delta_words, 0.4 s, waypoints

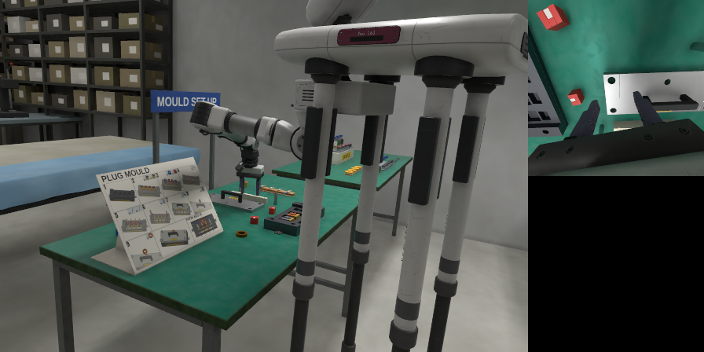R -36 434 1594, 5 99 13, -96 1 29, 60. Base. Camera 523, 1 22 98, 100 -6 0

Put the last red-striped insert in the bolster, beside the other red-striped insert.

R left 42 away 32 tipaway 1 ccw 2 B500500500
